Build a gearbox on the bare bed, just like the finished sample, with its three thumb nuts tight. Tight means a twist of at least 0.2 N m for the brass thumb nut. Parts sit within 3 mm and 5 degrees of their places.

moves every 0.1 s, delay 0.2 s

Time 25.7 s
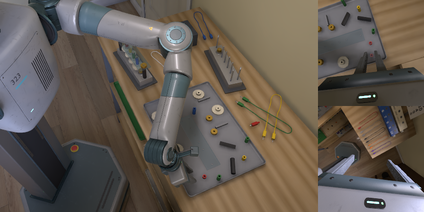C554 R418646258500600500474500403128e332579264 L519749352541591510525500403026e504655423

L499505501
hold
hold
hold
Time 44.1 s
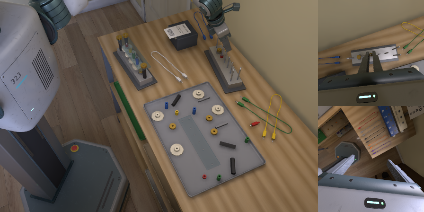C554 R418646259500600500474500403128e333580264 L566724490541591510524500403013e474638533

L499506500
L499505500
L499505500
hold
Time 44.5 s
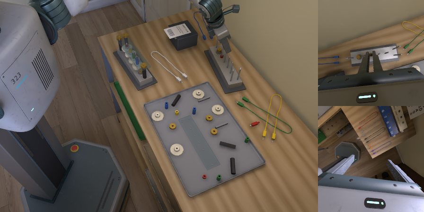C554 R418646259500600500474500403128e333580264 L566726490541591510524500403013e475639533

hold
hold
L499499500500499500500
hold
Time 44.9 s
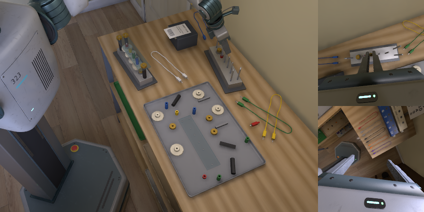C554 R418646259500600500474500403128e333580264 L566728490541591510524500403013e475639533

hold
hold
L499510500
L499521500
L499532500
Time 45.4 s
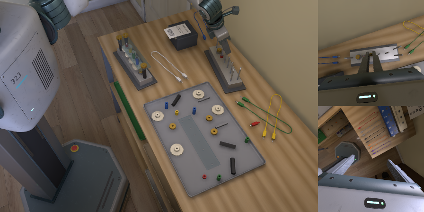C554 R418646259500600500474500403128e333580264 L566728490541591511525500403013e475639533

L499536500
L499532500e507510494
L499525500e507508494
L499514500e505505496
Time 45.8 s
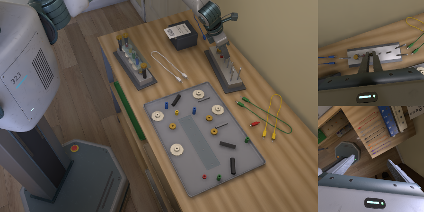C554 R418646259500600500474500403128e333580264 L566736490541591511525500403013e477643531

L499507500e503503497
Le501501499
hold
hold
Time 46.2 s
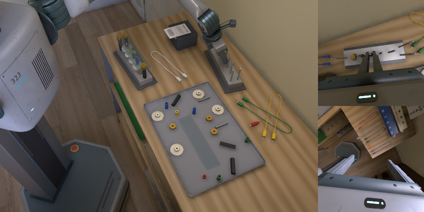C554 R418646259500600500474500403128e332579264 L566743490541591511525500403013e478645530

hold
L499500500500500500510
L499500500500500500507
hold
hold
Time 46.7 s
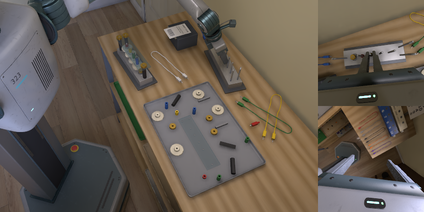C554 R418646258500600500474500403128e333580264 L566743490541591511525500403022e478645530

hold
hold
L499489500
L499477500
L499460500
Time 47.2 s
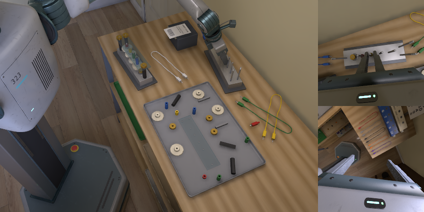C554 R418646259500600500474500403128e332580264 L566743490541591511525500403020e478645530

L499448500e492481506
L499445497e492478505
L500449491
L502465478
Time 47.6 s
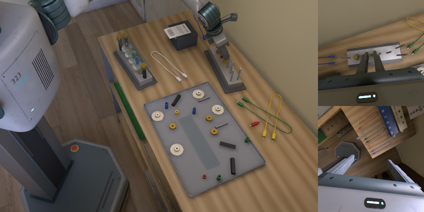C554 R418646259500600500474500403128e333580264 L566733490541591510525500403020e476641532

L505479463
L507491448
L508496438500500500506e535493464
L508499433e537491458
